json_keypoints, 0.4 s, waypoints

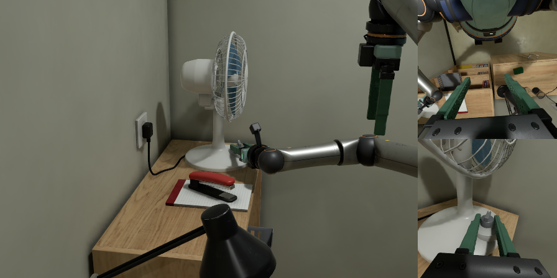R 584 -568 49, 46 -87 -17, -88 -47 1, 31. L 284 -26 318, 0 0 -100, 0 100 0, 80. Camera 437 843 577, 16 -93 -34, -99 -17 0
{"right": {"points": [528.8, -463.7, 68.7, 606.5, -556.5, 48.2, 561.6, -580.3, 48.9]}, "left": {"points": [283.7, -26.3, 438.0, 283.8, 23.6, 317.9, 284.0, -76.4, 318.0]}}

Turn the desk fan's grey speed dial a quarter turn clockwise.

{"right": {"points": [556.3, -448.0, 68.4, 604.7, -557.9, 48.3, 564.2, -567.9, 48.8]}, "left": {"points": [283.4, -25.1, 438.0, 283.5, 24.6, 317.9, 283.6, -75.4, 318.2]}}
